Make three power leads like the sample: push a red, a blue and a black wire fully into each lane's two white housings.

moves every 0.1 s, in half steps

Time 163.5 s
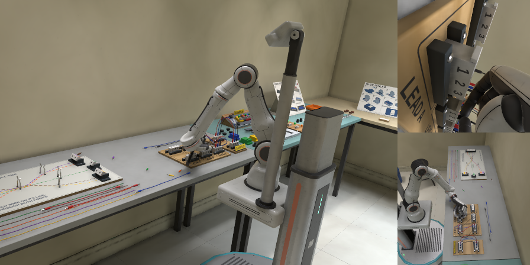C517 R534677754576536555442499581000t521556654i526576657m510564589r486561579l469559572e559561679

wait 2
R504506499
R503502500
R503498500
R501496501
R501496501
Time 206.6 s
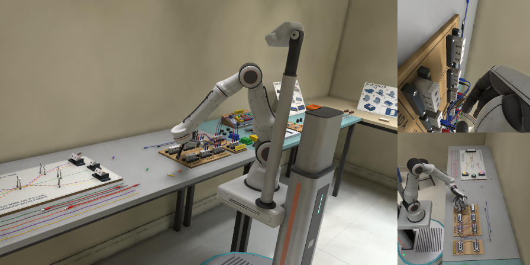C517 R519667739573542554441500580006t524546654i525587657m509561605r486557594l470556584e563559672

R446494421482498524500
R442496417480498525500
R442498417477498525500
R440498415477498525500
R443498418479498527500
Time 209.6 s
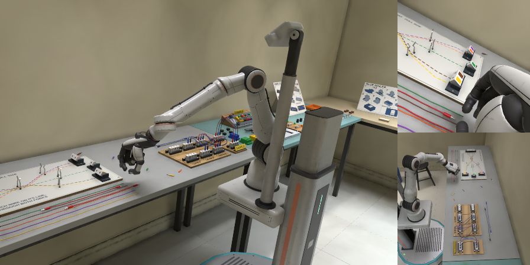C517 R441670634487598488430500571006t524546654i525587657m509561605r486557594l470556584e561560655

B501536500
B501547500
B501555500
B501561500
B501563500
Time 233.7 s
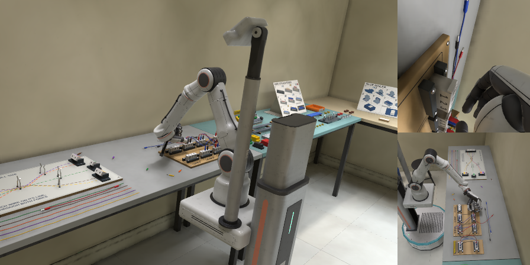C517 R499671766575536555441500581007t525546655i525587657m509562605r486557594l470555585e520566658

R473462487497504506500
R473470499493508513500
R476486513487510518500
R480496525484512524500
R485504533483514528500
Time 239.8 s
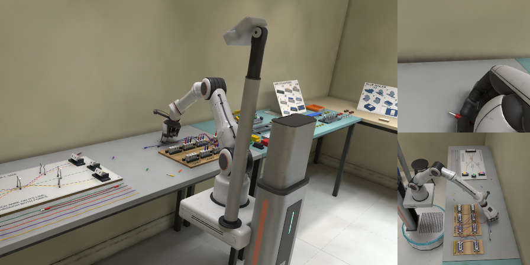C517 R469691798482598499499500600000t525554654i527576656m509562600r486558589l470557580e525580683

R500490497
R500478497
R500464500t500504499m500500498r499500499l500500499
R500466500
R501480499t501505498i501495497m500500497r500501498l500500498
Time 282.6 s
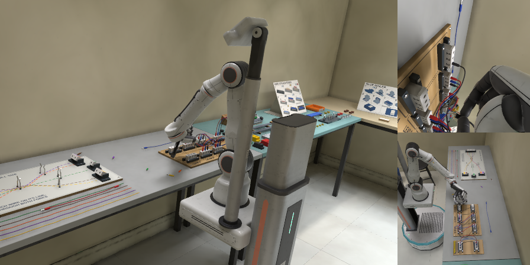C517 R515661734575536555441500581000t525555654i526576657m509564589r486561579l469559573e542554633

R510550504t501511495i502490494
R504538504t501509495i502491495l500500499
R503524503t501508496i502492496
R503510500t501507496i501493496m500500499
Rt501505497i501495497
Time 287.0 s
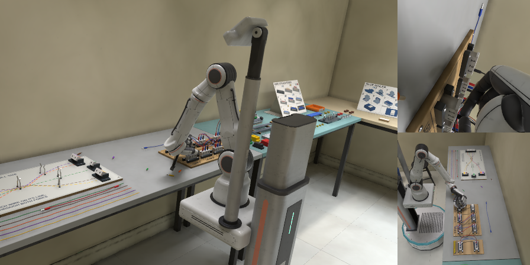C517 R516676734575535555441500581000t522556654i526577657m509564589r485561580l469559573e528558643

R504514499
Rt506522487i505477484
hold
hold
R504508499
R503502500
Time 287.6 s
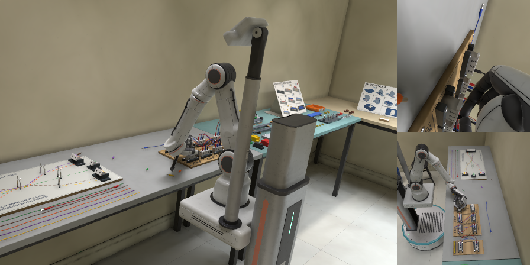C517 R515676734575536555441499581000t521556654i526577657m509564589r485561580l469559573e528558643

R503498500
R501496501
R501496501
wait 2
Rt502512494i502488493
R500498500t499500500i500499500
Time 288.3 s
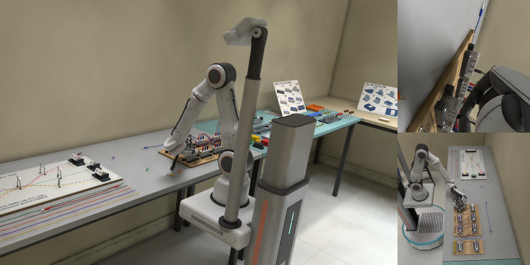C517 R516676734576535555441500581000t522556654i526576657m509564589r485561580l469559573e528558643

Rt500499500i500501500
Rt500498500i500502500
R503498500t500498500i500503500
Rt500497500i500503500
Rt501491500i499509500m500498506r500497504l501498503
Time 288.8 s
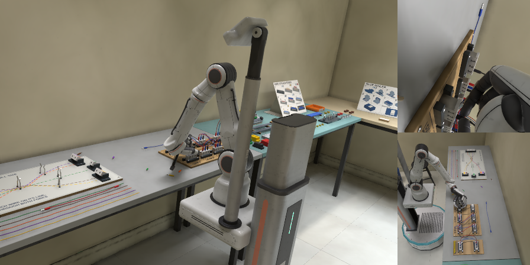C517 R515676734576535555441500581000t522553655i526579657m509564589r485561580l469559573e528558643

Ri499508499m500499508r501496505l501497505
Rt502496500i499505499m500499508r501497509l501497508
Rt501500500m499500509r500500506
Rm499499508r500500504l501500504
Rm500499505r500500503l501500502
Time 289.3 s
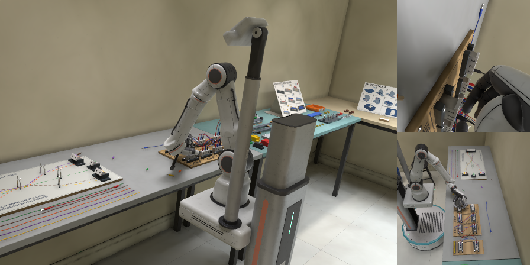C517 R515676734576536555441500581007t524546655i525587657m509562602r486558589l469556581e528558643

R499498499m500500503r500500503l501500503
R496498496r500500503
R491494492r500500503l500500502
R486486489
R479476484
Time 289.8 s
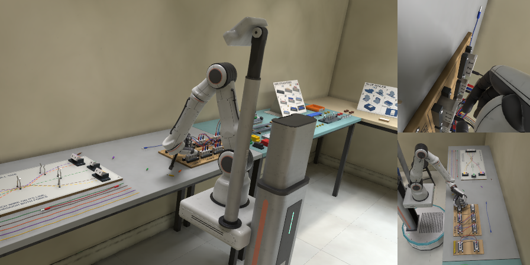C517 R513674732575535555441500581006t524547655i525587657m509562605r486557593l469556584e529558641

R473464482500500503500
R465462487496500507500
R459468501490500513500
R453482518484500518500
R449492534480500525500
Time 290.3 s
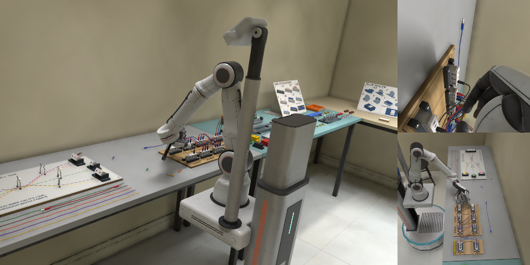C517 R503667731572545553441500580006t524547655i525587657m509562605r486557594l469556584e535555636

R448500541477498531500
R446500543477496534500
R446500543477496534500
R448500544477498531500
R449500543477498531500
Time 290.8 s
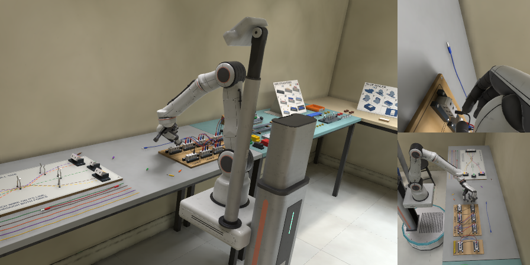C517 R487669742555573541440501580006t524547655i525587657m509562605r486557594l469556584e537555639

R449502543477496534500
R451502544477496534500
R452502545477496531500
R455502543479498530500
R460502537482498527500
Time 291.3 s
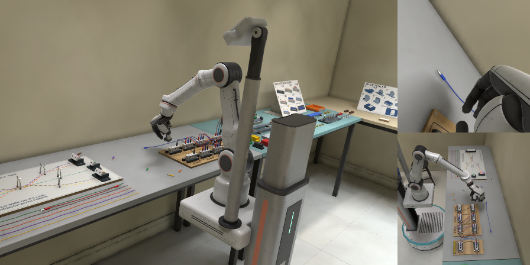C517 R472671753531592524437501578006t524547655i525587657m509562605r486557594l469556584e534558647

R465502533483498525500
R466504531484498524500
R468506533483500523500
R468506533483500523500
R468508533482498524500
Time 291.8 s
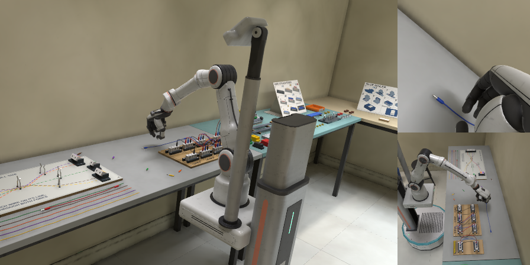C517 R461673761512599509436501577006t524547655i525587657m509562605r486557594l469556584e531562657

R466510531482498524500
R469518528480498525500
R479532521480498525500
R489542514482500524500
R497538506489500517500
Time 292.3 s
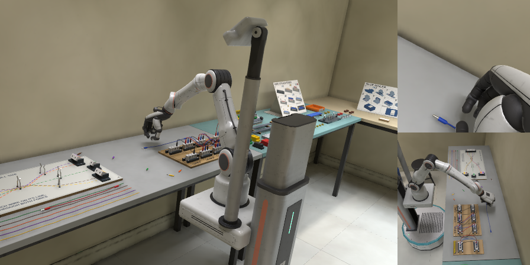C517 R452679768491599491435501576006t524547655i525587657m509562605r486557594l469556584e528570670

R500526500496500510500
R503512497
R503504497499500501500
hold
hold
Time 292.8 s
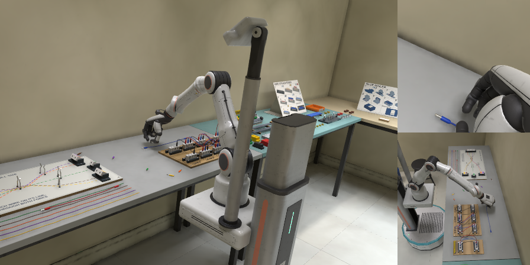C517 R452682768487598489435500576006t524547655i525587657m509562605r486557594l469556584e528571673

hold
hold
R500498497
R500498494
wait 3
R497506497
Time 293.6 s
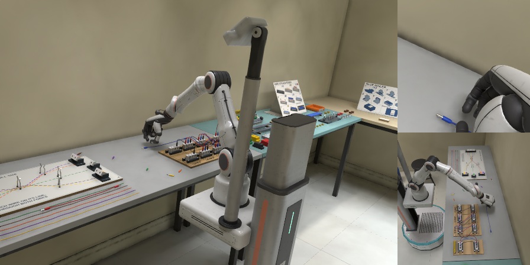C517 R452683767487598489435500576006t524547655i525587657m509562605r486557594l469556584e528571672

R494514494
R490524490
R487528487
R487528487
R491522492
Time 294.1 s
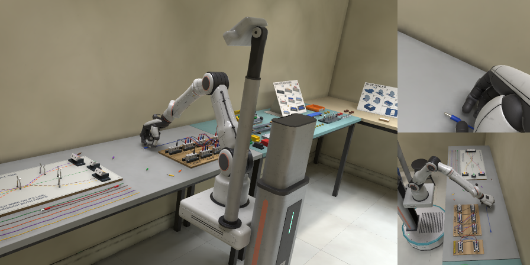C517 R449689765487598489435500576006t524547655i525587657m509562605r486557594l469556584e526573674

R497516494
R499508496
R499502499
hold
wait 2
Rt500504501i500496501
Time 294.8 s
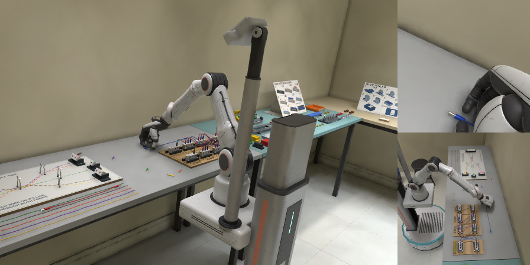C517 R448691765487598489435500576006t524547654i525586656m509562605r486557594l469556584e525574674

R500500497
Ri500495500
Rt500503500i500495500
Rt500503500i501495500
Ri500495500
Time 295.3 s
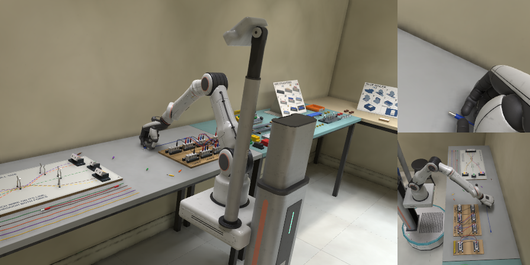C517 R448691765487598489435499576000t524552654i526580657m509562605r486557594l469556584e525573674

Rt500503500i501495500
Rt500503500i500495500
Rt500500499i500498499
Rt501502498i501497498m500500498r500500498l501500498
Rt501504498i501496497m500500497r500500496l501500497
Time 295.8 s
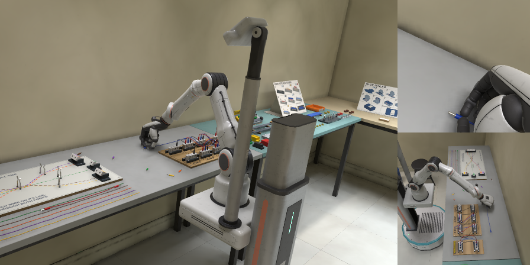C517 R448691765487598489435500576000t524553654i526577656m509562604r486557593l470556584e525573674

Ri501496499m500500496l501501497
Rm500500497r500501497l500501498
Rm500500498l500501498
Rl500500499
hold
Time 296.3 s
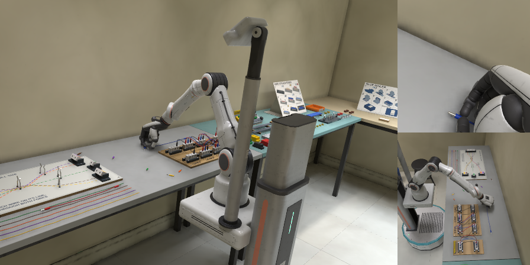C517 R448691765487598489435500576000t525554654i527576657m509562600r486558589l470557580e525573674

R501496499
R501490499
R501478499
R501464499
R501468499t500505498i500495497m500500498r499500498l500500498
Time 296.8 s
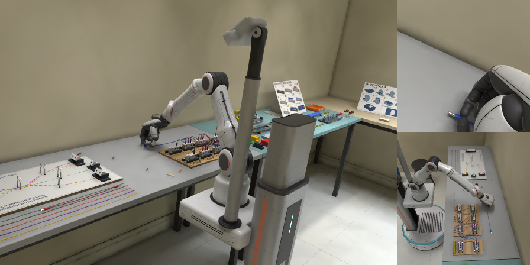C517 R448687765487598489435500576000t525554654i527576657m509562600r486558589l470557580e526572673

R500482500t501506498m500500496r499500496l500501497
Rm500500496l501501497
Rm500500496r500501496l501501497
Rm500500496r500501496l501501497
R503490500
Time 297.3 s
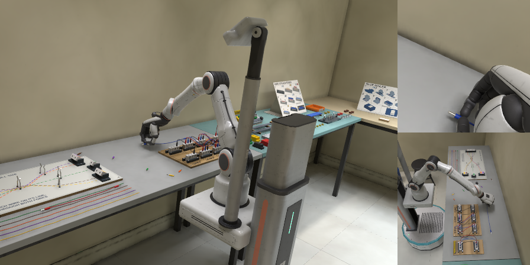C517 R448685765487598489434500576000t524554655i526576657m509562594r486559583l470558576e526572672

R507478504501500499500m500501496r500501497l500501497
R513456510506498494500
R516434516513494487500m500501497r500502498
R516416518520492480500t501507497i501494497m500501498
R517414517523490475500t501508496i501493496r499502499
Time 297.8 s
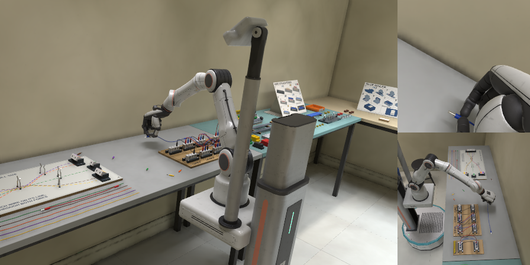C517 R452672768495600497432499573000t524554655i526576657m509563589r486560580l469559573e528568667

R517414517524490473500t502509495i502491495
R516412518527490473500t502510495i502490495
R510412513527488473500t502512494i502489494
R500412506527488473500t501513494i502488493r500500499
R489412497528490474500t502513494
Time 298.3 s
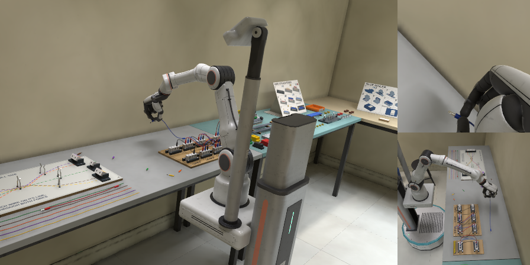C517 R456649773518596521425499566000t524555655i526576657m509564589r485561580l469559573e529563659

R482412490528490474500
R479412487530488476500
R477412489530488476500
R475416486528490477500
R470424482528490477500
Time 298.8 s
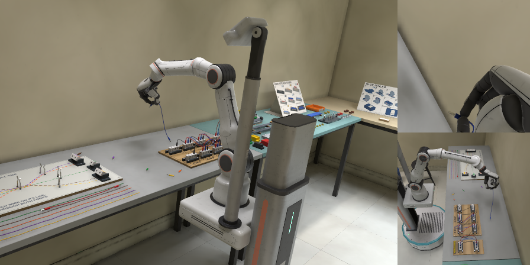C517 R451626772534581547419500558000t524555655i526576657m509564589r486561579l469559572e529560651

R463442472530490479500
R450468459531490480500
R442490451530490482500
R439500448528490483500
R448504453524492484500
